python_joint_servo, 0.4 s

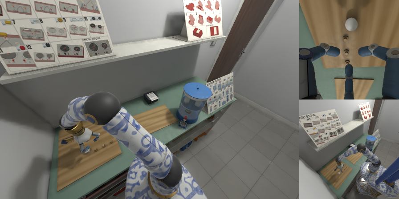R joints -34 36 6 96 -6 48 73, 445 305 966, 1 -1 -100, 86 -51 1, 42, tips 0 -29 133, 25 14 132, -25 14 132. Torso joints 593. Base. Camera 12 110 1622, 63 -36 -69, -50 -87 0
arm.servo_j([-0.592, 0.624, 0.112, 1.678, -0.100, 0.845, 1.280])
arm.gripper.move(0.042)
arm.move_thumb(0.000, -0.029, 0.133)
arm.move_index(0.025, 0.014, 0.132)
arm.move_middle(-0.025, 0.014, 0.132)
torso.move(0.593)
base.move(0.000, 0.000, 0.000)

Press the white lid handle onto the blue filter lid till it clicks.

arm.servo_j([-0.664, 0.742, 0.110, 1.517, -0.104, 0.880, 1.333])
arm.move_index(0.026, 0.014, 0.132)
